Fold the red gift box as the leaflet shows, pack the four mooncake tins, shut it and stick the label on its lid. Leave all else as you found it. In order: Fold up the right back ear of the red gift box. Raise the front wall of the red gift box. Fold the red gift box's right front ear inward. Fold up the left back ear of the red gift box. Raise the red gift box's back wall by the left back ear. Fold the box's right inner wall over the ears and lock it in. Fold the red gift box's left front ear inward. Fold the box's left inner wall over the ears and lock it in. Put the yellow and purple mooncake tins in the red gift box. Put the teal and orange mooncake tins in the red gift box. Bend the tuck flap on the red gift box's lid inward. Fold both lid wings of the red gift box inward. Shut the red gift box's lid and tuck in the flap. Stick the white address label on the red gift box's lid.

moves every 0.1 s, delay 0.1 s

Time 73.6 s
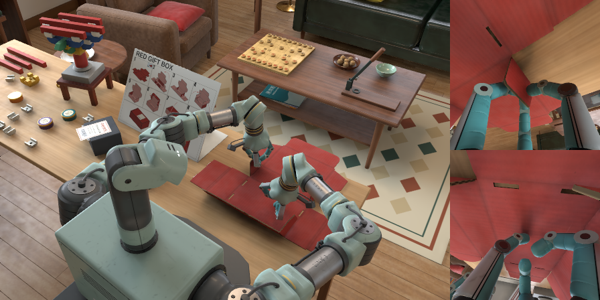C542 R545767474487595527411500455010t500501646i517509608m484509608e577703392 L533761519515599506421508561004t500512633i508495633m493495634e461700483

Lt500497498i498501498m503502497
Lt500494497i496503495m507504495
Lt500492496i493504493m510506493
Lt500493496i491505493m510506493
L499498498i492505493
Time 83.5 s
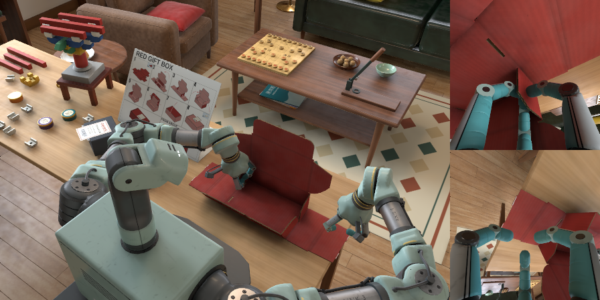C542 R585749437481596519422474556030t500473631i518510629m482510629e597696355 L518762497527594522423508563000t500510631i506495632m496496632e432709489

R501501500
R501501500
R501501501
R501501501499500500500
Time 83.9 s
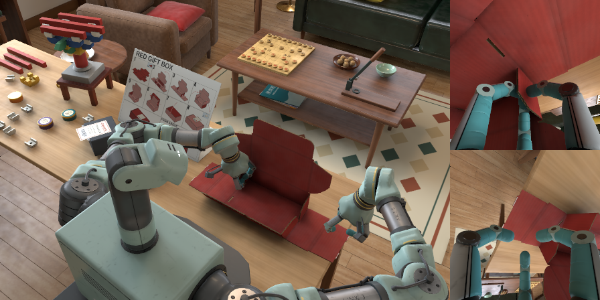C542 R586749437480596518422473556039t500472633i524514633m476514633e597696356 L518762497527594522423508563000t500510631i506495632m496496632e432709489

R501501501
R501501500499500501500
R501501500
R501501500
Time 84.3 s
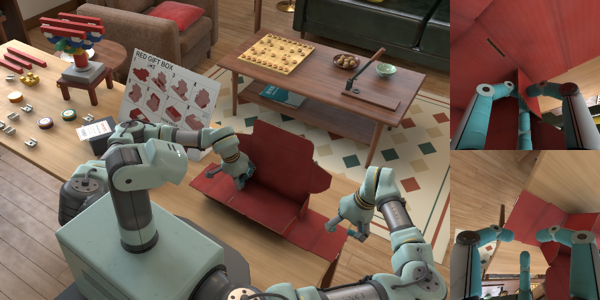C542 R586750437479596517422473556039t500472633i524514633m476514633e597696357 L518762497527594522423508563000t500510631i506495632m496496631e432709489

R501501501
R501501501499499500500
R501501501499499501500
R501501500
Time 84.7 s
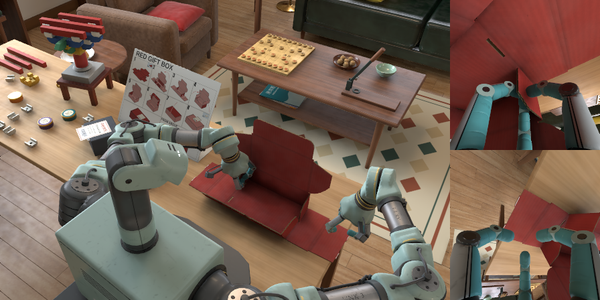C542 R587751438479596516422473556039t500472633i524514633m476514633e596696357 L518762497527594522423508563000t500510631i506495632m496496631e432709489

R501501500
R501501500
R501507501499500500500
R500518501
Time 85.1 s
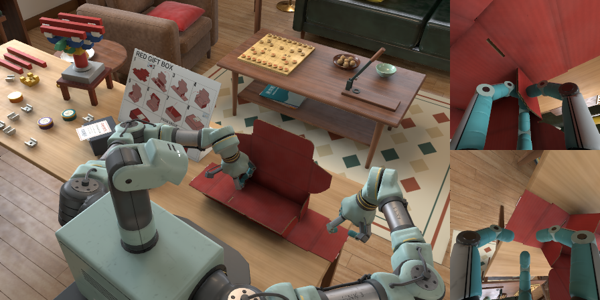C542 R588752438478596516422473556039t500472633i524514633m476514633e596697358 L518762497527594522423508563000t500510631i506495632m496496632e432709489

R500528500
R499534499
R500529499
hold
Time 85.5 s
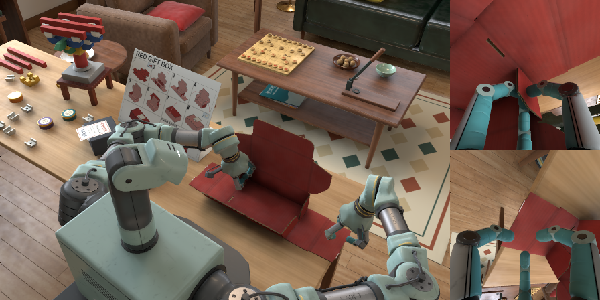C542 R588762438478596515422473556039t500472633i524514633m476514633e595702359 L518762497527594522423508563000t500510631i506495632m496496631e432709489

R500506500 Lt500483488i480513479m519514480
hold
hold
hold
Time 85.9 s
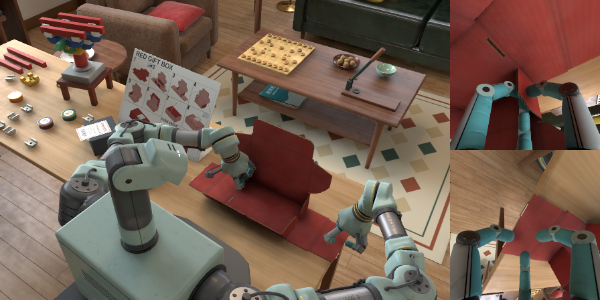C542 R588764438478596515422473556039t500472633i524514633m476514633e595703359 L518762497527594522423508563000t500510631i506495632m495495632e432709489

R499503499501500500500
R500509499 L500506500
R501516498
R502519498 L500507500
R498515500
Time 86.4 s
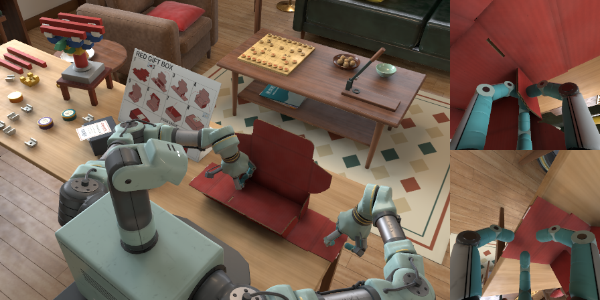C542 R588769437478596516422473556039t500472633i524514633m476514633e594706358 L518762497527594522423508563000t500510631i506495632m495495632e432709489

R494507504
R490500507
R489498507
R492494505
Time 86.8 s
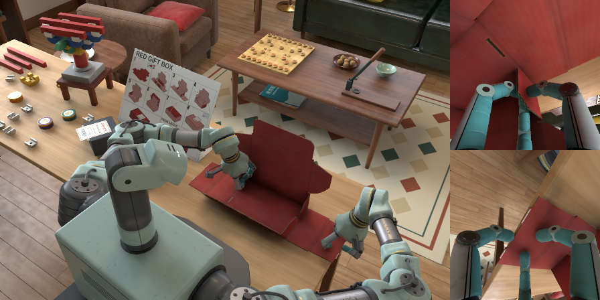C542 R586771439478596516422473556040t500471633i524514633m476514633e594707359 L518762497527594522423508563000t500510631i506495632m495495632e432709489

R494489503500500501500
R496487502
R497488502t500505499
R497489502500500499500t500506498
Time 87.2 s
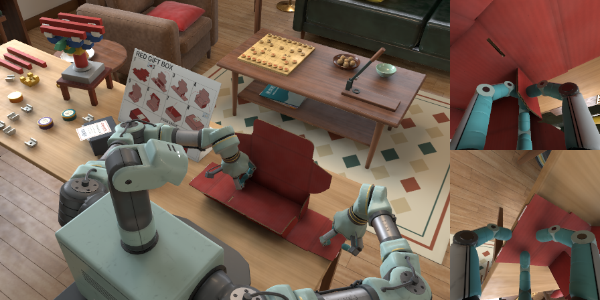C542 R586768439477596516422472556042t500468634i524514633m476514633e594706360 L518762497527594522422508563000t500510631i506495632m495495632e432709489

R496489502499500498500
R495488503498500497500t500507498
R494487504497500496500t500507498
R492486505495500493500
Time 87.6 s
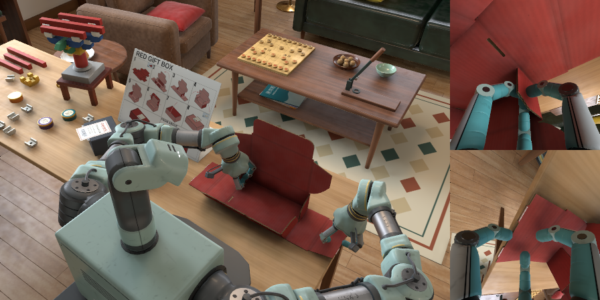C542 R585764440481597514421476557041t500470633i524514633m476514633e594703361 L518762497527594522422508563000t500510631i506495632m495495632e432709489

R490486506493500491500t500507498
R488486508492499488500
R486487509491499487500
R485488510490499486500t500507498 L499507499
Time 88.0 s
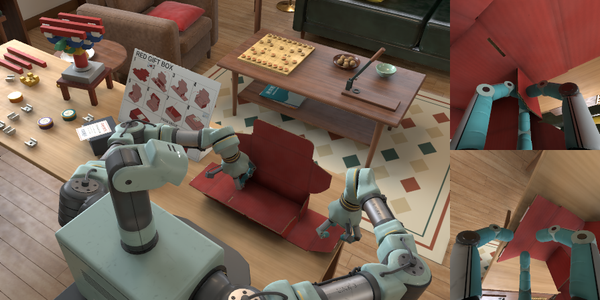C542 R583760441493600506419491558040t500471633i524514633m476514633e593697368 L518762497527594522422508563000t500510631i506495632m495495632e432709489

R484489510490500486500t500507498
R483490511490500485500t500506498
R484493510491500486500t500503499i502501500m498501500
R491499503496499492500t500500499
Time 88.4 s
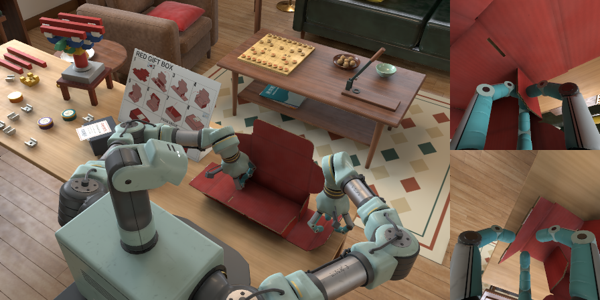C542 R579756444509599494420511558038t500475631i524514633m476514633e588690380 L518762497527594522422508563000t500510631i506495632m495495632e432709489

R501505494503499499500t500499500
R509509487508500505500t500499500m499501500
R512511484510500508500t500499501
R512512486509500509500t500499501
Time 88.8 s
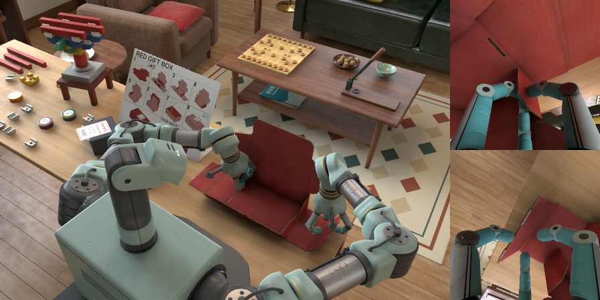C542 R580758442508600499419507558043t500472632i526515633m474515633e591693374 L518762497527594522422508563000t500510631i506495632m495495632e432709489

R511513488509499510500
R511512490508499510500t500499501 L499506500
R511512491508499511500 L500505500
R508510494508500511500 L500504500
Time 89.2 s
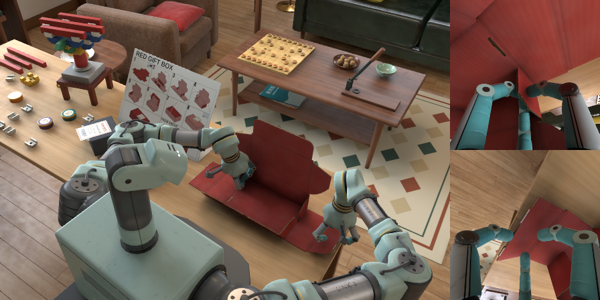C542 R584763438496599509418492557044t500470633i526515633m474515633e594699363 L518762497527594522423508563000t500510631i506495632m495495632e432709489

R503510497508500512500 L500503500
R499509500508500512500 L500502501
R497508501508499511500 L500501501
R498505500506499508500
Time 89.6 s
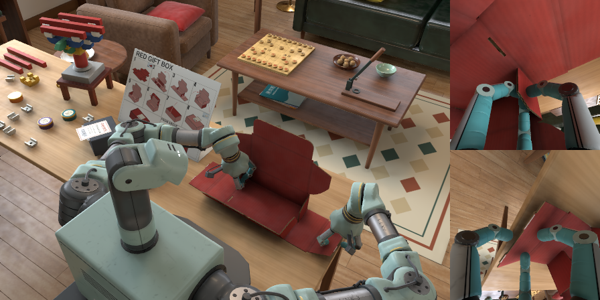C542 R584767438483597519421475556044t500470633i526515633m474515633e595705357 L518762497527594521423508563000t500510631i506495632m496495632e432709489

hold
hold
hold
R490499506501500502500
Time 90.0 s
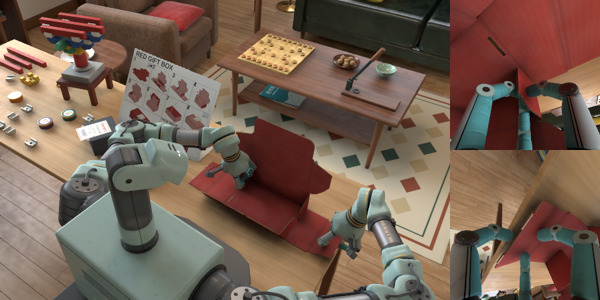C542 R584767438479595522421470554044t500470633i526515633m474515633e595707355 L518761497527594521422508563000t500510631i506495632m496495632e432709489

R480498513503500505500
R470497520504500506500
R468494522504500505500t500497501i503502501m498501501
R471485518e495498519
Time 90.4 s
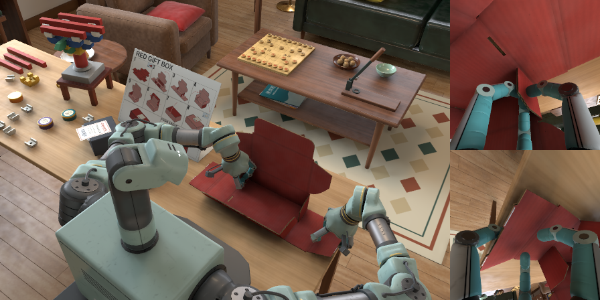C542 R576767444474593525423464553045t500469633i526515633m474515633e593709359 L518761497527594521422508563000t500510631i506495632m496495632e432709489

R477474514m497501501e498488516
R480465512500500499500t500497503i503502503m496502503
R480462513498500497500i504502505m496502505
R477463515495500494500t500494504i504502505m496502505 Lt500483487m520514479
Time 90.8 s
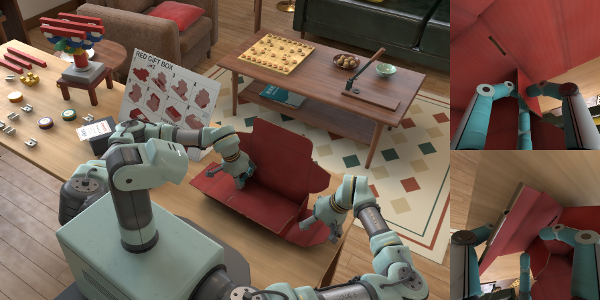C542 R569757449474593525423464553056t500462637i531518636m469518636e593704364 L518761497527594521422508563000t500510631i506495632m495495632e432709489

R474465517493500491500t500501500
R471469519492500489500t500499502i503502505m497502505
R469472520492501488500t500504499i501501503m498501503
R468476521493501490500t500502503i504502506m496503506
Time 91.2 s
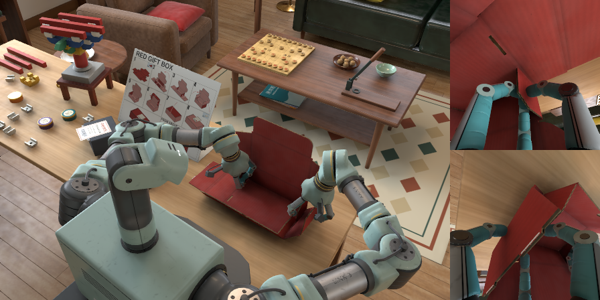C542 R560747455485597517420478556064t500459639i535520642m465520642e589694377 L518761497527594521422508563000t500510631i506495632m496495632e432709489

R468480521495501492500t500505499i502501502m498501502
R471486519t500503503i503502504m497502504
R476491515499499498500t500502503
R491491504502496501500t500499505
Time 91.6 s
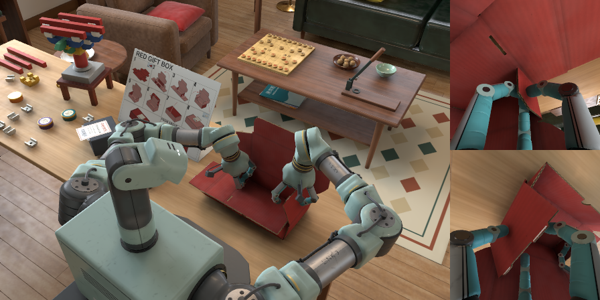C542 R551742462492599512419486557068t500462642i538522646m462522646e582688389 L518761497527594521423508563000t500510631i506495632m496495632e432709489

R506487493503492502500
R518483484505489503500t500499502
R522482481505488503500t500499502 Lt500484488
R525486480505486502500t500498502
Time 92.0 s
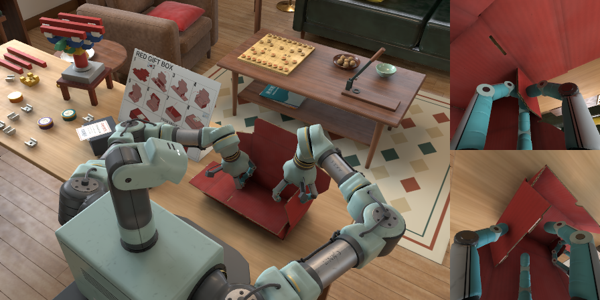C542 R554737459488598516414481547070t500459646i538522646m461522647e586686384 L518761497527594521423508563000t500510631i506495632m496495632e432709489

R527489479504485500500t500498501
R529491479504483498500
R529492479504483498500t500498500
R530492479505483498500
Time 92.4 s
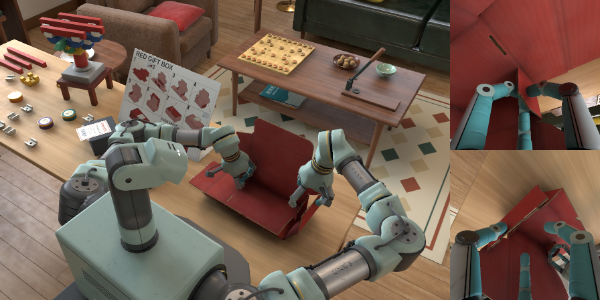C542 R564734452485597518406480529072t500457647i538522646m461522647e591684374 L518761497527594521423508563000t500510631i506495632m496495632e432709489

R529493479505483498500
R529498479504482498500
R528505480503480498500
R528510481502479498500
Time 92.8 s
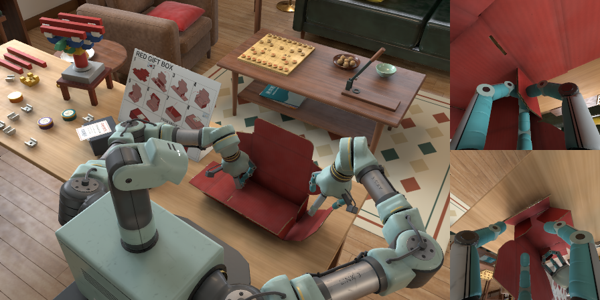C542 R574733445483597520402481508072t500456647i538522646m461522647e595683364 L518761497527594521423508563000t500510631i506495632m496495632e432709489

R528512481502479498500
R528512481503479497500
R527511482503479498500
R527512482503479497500
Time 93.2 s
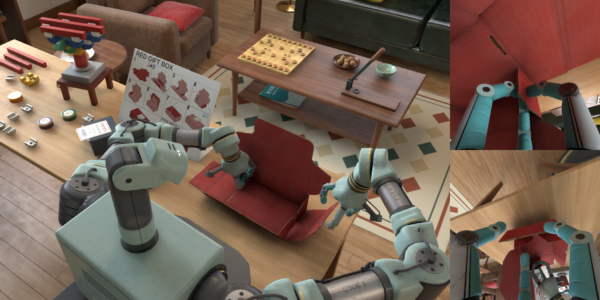C542 R583738438481596518403484482072t500456647i538522646m461522647e597684357 L518761497527594521423508563000t500510631i506495632m496495632e432709489

R526511483502480498500
R518507487502486498500
R509503493
hold
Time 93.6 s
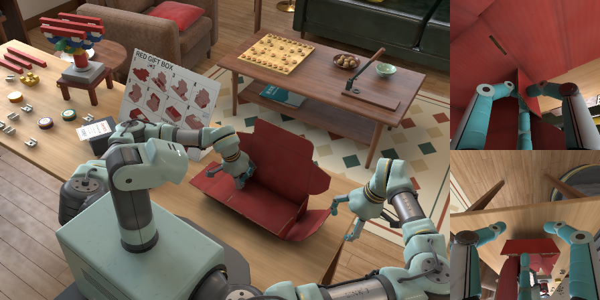C542 R590741434480596517407487465072t500456647i538522646m462522647e598685353 L518761497527594521422508563000t500510631i506495632m496495632e432709489

R499499500500499500500
hold
hold
hold
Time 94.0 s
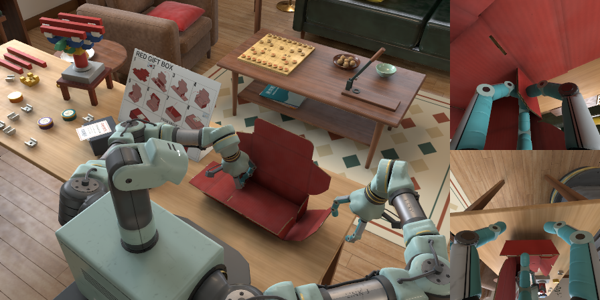C542 R590741434479596517408487464072t500456647i538522646m461522647e598685353 L518761497527594521422508563000t500510631i506495632m496495632e432709489

R503513486503504504500 L500502500
R506528475507507509500 L500501500
R503540473511508513500 L501501501
R495538485514507514500t500499500i501500500m499500500
R481526499514507514500
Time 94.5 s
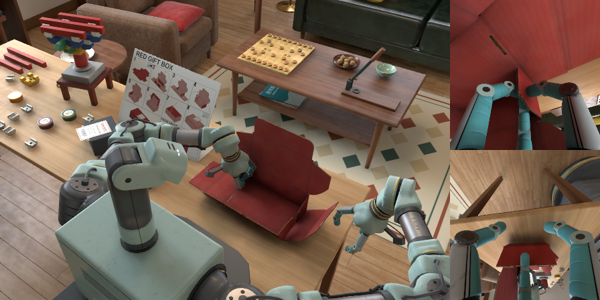C542 R591750427471592526407480469072t500456647i538522646m461522647e599695340 L518761497527594521422508563000t500510631i506495632m496495632e432709489

R470513508513508513500t500498500i502501500m498501500 L500501501
R461498511513509512500 L499501501
R456490511513509511500t500497500i503502500m497502500
R457487508511508509500
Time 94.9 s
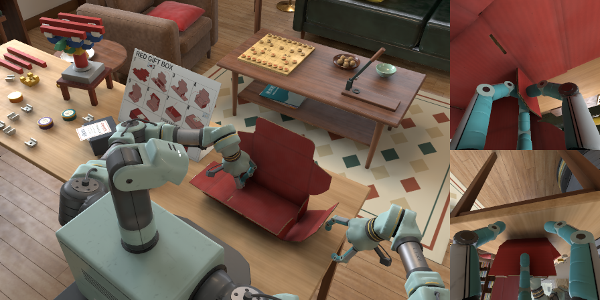C542 R581754430462581544408471474076t500454647i540523646m460523647e598704333 L519761497527594521423508563000t500510631i506495632m496495632e432709489

R460489506508507507500
R463490505506506505500 L499503500
R463492505505506504500t500498500i502501500m498502500 L498505499
R459493504505506503500 L497507498
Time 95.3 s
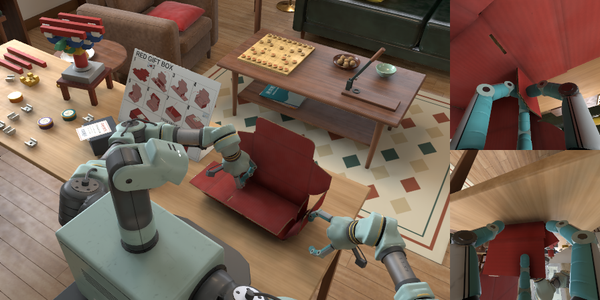C542 R568751433460573555408466478079t500452647i542524646m459524647e597707331 L519761497527594521423508563000t500510631i506495632m496495632e432709489

R456496504504507503500m498502500 L497508498
R466496503503505503500m498502500
R480498502m498502500 L498507499
hold
